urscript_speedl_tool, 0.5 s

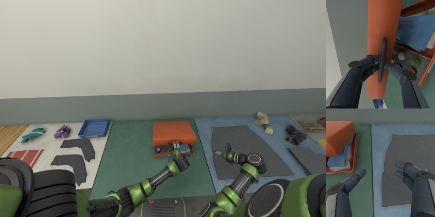R 418 780 303, 5 76 65, 99 -11 4, 65, tips 0 -42 145, 12 40 147, -12 40 147. L 94 815 357, -4 42 91, 2 91 -42, 0, tips 0 9 145, 12 -2 145, -12 -3 145. Base. Camera 1017, 0 75 67, 100 0 0

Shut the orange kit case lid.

speedl(in_tool([0.000, 0.000, 0.000, 0.00, 0.00, 0.00]), a=5) # right
rq_move(124) # right
set_thumb([0.000, 0.000, 0.000]) # right
set_index([0.000, 0.000, 0.000]) # right
set_middle([0.000, 0.000, 0.000]) # right
speedl(in_tool([0.000, 0.012, -0.001, 0.00, 0.00, 0.00]), a=5) # left
rq_move(254) # left
set_thumb([0.000, 0.000, 0.000]) # left
set_index([0.000, 0.000, 0.000]) # left
set_middle([0.000, 0.000, 0.000]) # left
set_base([0.000, 0.000, 0.000])
